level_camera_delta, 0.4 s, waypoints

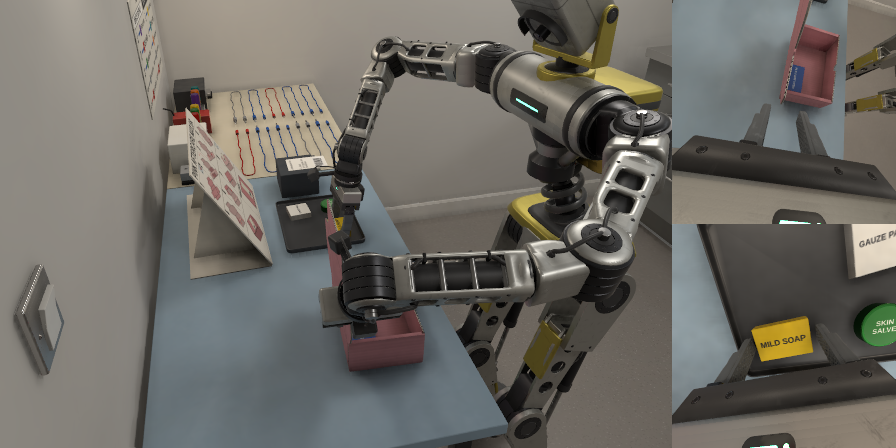R -14 768 1239, -17 98 -5, -26 0 96, 85. L 11 585 672, -7 79 61, 99 -2 14, 37. Base. Camera 789, -2 52 85, 100 3 0

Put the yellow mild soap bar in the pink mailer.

R500500500500500500475 L500500500 B500500500
